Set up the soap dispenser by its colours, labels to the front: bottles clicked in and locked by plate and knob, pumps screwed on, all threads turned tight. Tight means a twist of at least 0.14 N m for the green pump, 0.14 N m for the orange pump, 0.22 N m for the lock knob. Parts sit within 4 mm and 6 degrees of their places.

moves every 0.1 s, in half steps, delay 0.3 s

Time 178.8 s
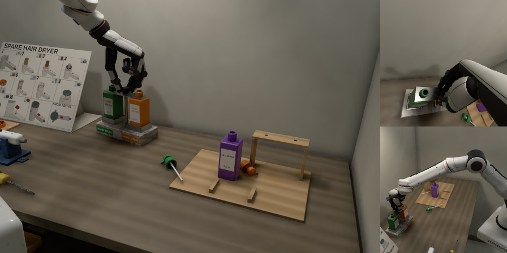C521 R451576525500600500586500551020t514545676i534585678m509586678r485561580l469559572e413470409

Rt503492501i500511500m500511500r500498506l500499502
Rt504493501i500509500m500509500r500498505l501497507
Rt504496501m500505500r501496506l501498504
Rt503499500r500499507l501498507
Rr500500506l501499506
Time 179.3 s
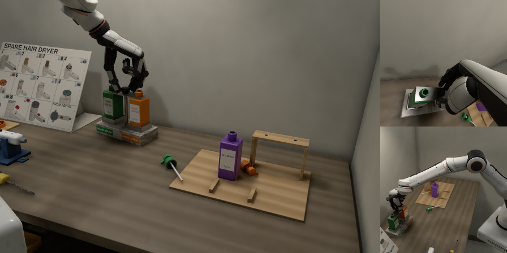C521 R450576525500600500586500551035t517538676i534595678m509595678r486559583l469558574e413470409

Rr500501505l501499505
Rt501500500r500500503
R500494498l500500501
R500486498500498500500
R500480496500496500500
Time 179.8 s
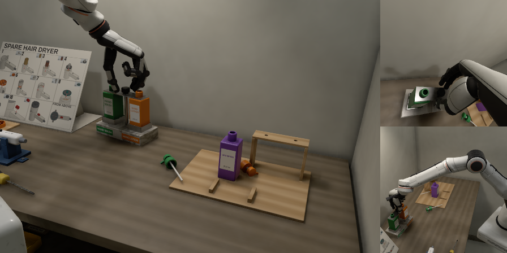C521 R451576525500600500586500551040t521536676i534597678m509597678r486557593l470555584e413470409

R502476496
R502474496
R500474498
R500474498
R500466496
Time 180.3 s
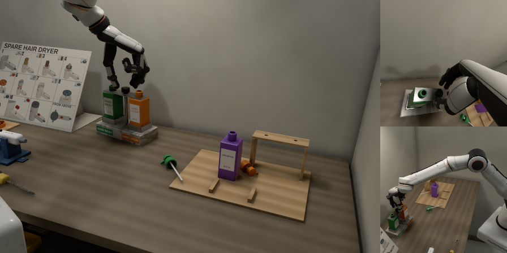C521 R451572525500600500585500552040t521536676i534597678m509597678r486557594l469555584e413469408

R500454496
R500458498
R500474498
R500488498
R500494496
